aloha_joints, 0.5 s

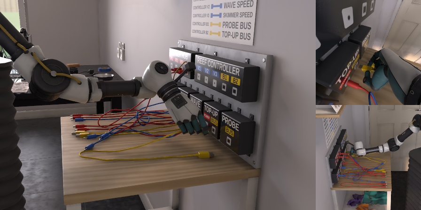R joints 22 31 61 -18 -74 121, 471 -632 50, 41 -25 -88, -46 -88 3, 4, tips 17 33 107, 19 59 109, 7 45 63, -10 43 55, -22 42 51. Torso joints 402. Base. Camera -253 -1156 373, 69 68 -26, 70 -71 1
[0.391, 0.538, 1.069, -0.316, -1.299, 2.111, 0.04, 0.017, 0.033, 0.107, 0.019, 0.059, 0.109, 0.007, 0.045, 0.063, -0.010, 0.043, 0.055, -0.022, 0.042, 0.051, 0.402, 0.000, 0.000, 0.000]

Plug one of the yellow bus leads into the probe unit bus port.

[0.389, 0.540, 1.073, -0.307, -1.302, 2.113, 0.00, 0.018, 0.042, 0.102, 0.020, 0.048, 0.103, 0.007, 0.045, 0.062, -0.010, 0.043, 0.055, -0.022, 0.042, 0.051, 0.402, 0.000, 0.000, 0.000]
